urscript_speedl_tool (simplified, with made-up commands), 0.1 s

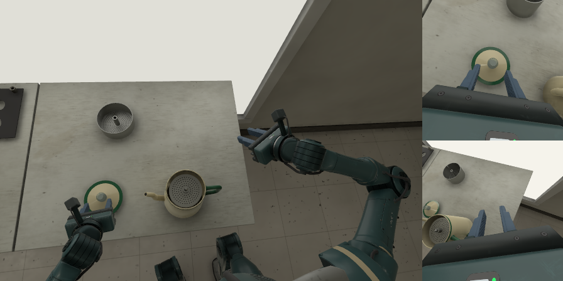R 196 647 280, -44 74 51, 76 0 65, 31. L -227 814 98, -13 81 57, 97 0 23, 54. Base. Camera 899, 13 92 37, 99 -14 0

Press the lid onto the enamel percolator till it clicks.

right: speedl(in_tool([0.016, 0.190, -0.033, -0.26, -0.01, 0.30]), a=5)
right: rq_move(183)
left: speedl(in_tool([0.000, 0.000, 0.000, 0.00, 0.00, 0.00]), a=5)
left: rq_move(130)
set_base([0.000, 0.000, 0.00])
